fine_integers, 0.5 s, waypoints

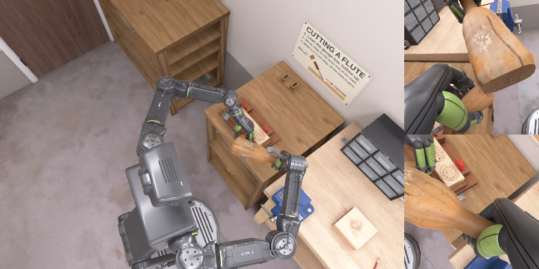R 524 10 1023, -36 -5 -93, 72 62 -31, 0, tips 13 46 120, 21 46 123, 3 44 121, -12 46 118, -27 55 108. L 457 201 974, -29 -30 -91, -68 73 -2, 32, tips 13 -23 124, 21 -70 125, 4 -69 125, -13 -65 121, -27 -66 109. Base. Camera 94 -264 2278, 14 39 -91, 93 -38 -2
52428,1008,102341,-12121,-25421,2959,0,1339,4620,12032,2106,4592,12340,344,4425,12084,-1193,4643,11829,-2702,5493,10833,45662,20087,97389,9950,-25571,2460,3212,1309,-2254,12413,2146,-7023,12531,380,-6908,12485,-1297,-6514,12139,-2731,-6612,10892,0,0,0

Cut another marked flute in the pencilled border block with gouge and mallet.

47278,-5071,106966,-9080,-25778,3363,0,2326,7853,10036,1723,1402,10003,542,3885,11720,-1190,4632,11823,-2707,5389,10833,45377,19498,97632,9949,-25598,2417,1695,1849,-5953,11028,2036,-4959,11940,389,-5878,12102,-1295,-6099,12031,-2724,-6605,10892,-25,-34,-8
